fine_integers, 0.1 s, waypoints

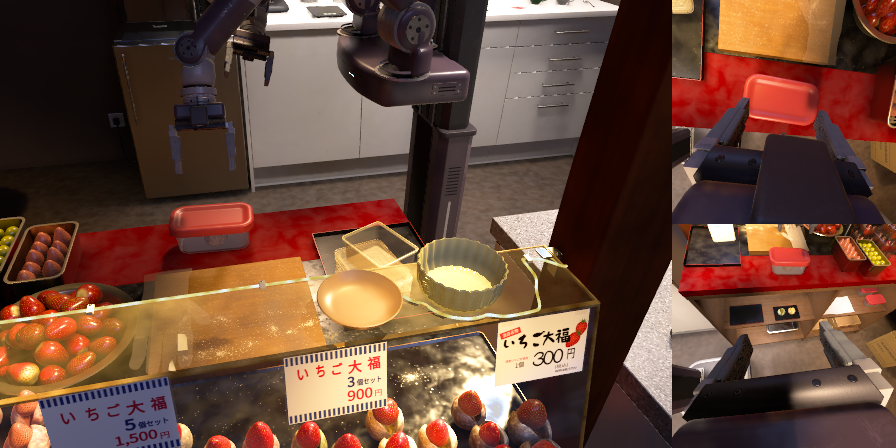R 407 -30 221, 22 77 -59, 96 -8 26, 94. L 532 372 171, 3 46 -89, 100 -7 0, 94. Camera 499 1337 654, -20 -81 -55, -97 23 1
40747,-3023,22115,-17114,-17960,-11072,9400,53190,37214,17056,-20267,-18894,-4910,9400

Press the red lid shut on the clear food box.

done
